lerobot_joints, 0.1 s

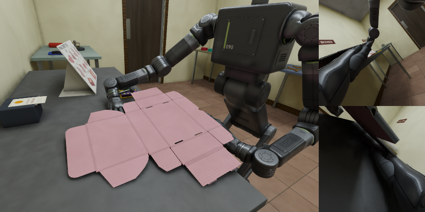R joints 42 24 -25 40 100 -79 -101, 532 -196 735, 7 44 -89, 14 88 45, 30, tips 55 104 74, 27 144 97, 4 153 102, -18 145 98, -40 123 85. L joints -13 18 -7 92 108 -79 -105, 245 72 730, 5 -79 -62, -4 61 -79, 30, tips 55 -104 74, 27 -144 97, 4 -153 102, -17 -146 96, -39 -123 85. Torso joints 294. Base. Camera 764 412 1143, -52 -74 -43, -83 56 5
{"right_j1.pos": 42.4, "right_j2.pos": 23.8, "right_j3.pos": -25.4, "right_j4.pos": 39.9, "right_j5.pos": 100.3, "right_j6.pos": -78.8, "right_j7.pos": -100.7, "right_grip.pos": 31, "right_thumb_x.pos": 55.4, "right_thumb_y.pos": 103.6, "right_thumb_z.pos": 74.2, "right_index_x.pos": 26.7, "right_index_y.pos": 143.7, "right_index_z.pos": 96.8, "right_middle_x.pos": 4.5, "right_middle_y.pos": 153.4, "right_middle_z.pos": 102.2, "right_ring_x.pos": -17.6, "right_ring_y.pos": 145.0, "right_ring_z.pos": 97.7, "right_little_x.pos": -40.3, "right_little_y.pos": 122.7, "right_little_z.pos": 84.6, "left_j1.pos": -12.6, "left_j2.pos": 17.9, "left_j3.pos": -6.9, "left_j4.pos": 91.7, "left_j5.pos": 107.9, "left_j6.pos": -79.0, "left_j7.pos": -105.3, "left_grip.pos": 31, "left_thumb_x.pos": 55.3, "left_thumb_y.pos": -103.8, "left_thumb_z.pos": 74.4, "left_index_x.pos": 26.9, "left_index_y.pos": -143.9, "left_index_z.pos": 96.6, "left_middle_x.pos": 4.0, "left_middle_y.pos": -152.9, "left_middle_z.pos": 102.0, "left_ring_x.pos": -17.5, "left_ring_y.pos": -145.7, "left_ring_z.pos": 96.5, "left_little_x.pos": -39.4, "left_little_y.pos": -122.7, "left_little_z.pos": 85.5, "t1.pos": 293.9, "forward.pos": 0.0, "left.pos": 0.0, "turn_left.pos": 0.0}

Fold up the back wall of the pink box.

{"right_j1.pos": 42.4, "right_j2.pos": 23.9, "right_j3.pos": -25.3, "right_j4.pos": 39.9, "right_j5.pos": 100.3, "right_j6.pos": -78.8, "right_j7.pos": -100.7, "right_grip.pos": 31, "right_thumb_x.pos": 54.8, "right_thumb_y.pos": 103.9, "right_thumb_z.pos": 74.3, "right_index_x.pos": 26.7, "right_index_y.pos": 143.8, "right_index_z.pos": 96.7, "right_middle_x.pos": 4.5, "right_middle_y.pos": 153.5, "right_middle_z.pos": 101.1, "right_ring_x.pos": -17.2, "right_ring_y.pos": 144.3, "right_ring_z.pos": 98.2, "right_little_x.pos": -40.3, "right_little_y.pos": 123.0, "right_little_z.pos": 84.3, "left_j1.pos": -11.2, "left_j2.pos": 16.3, "left_j3.pos": -7.7, "left_j4.pos": 81.4, "left_j5.pos": 107.1, "left_j6.pos": -80.8, "left_j7.pos": -113.8, "left_grip.pos": 31, "left_thumb_x.pos": 55.4, "left_thumb_y.pos": -103.7, "left_thumb_z.pos": 74.4, "left_index_x.pos": 27.0, "left_index_y.pos": -143.9, "left_index_z.pos": 96.7, "left_middle_x.pos": 4.8, "left_middle_y.pos": -153.2, "left_middle_z.pos": 101.5, "left_ring_x.pos": -17.6, "left_ring_y.pos": -145.3, "left_ring_z.pos": 97.2, "left_little_x.pos": -39.3, "left_little_y.pos": -122.7, "left_little_z.pos": 85.5, "t1.pos": 294.0, "forward.pos": -0.1, "left.pos": 0.0, "turn_left.pos": 0.0}
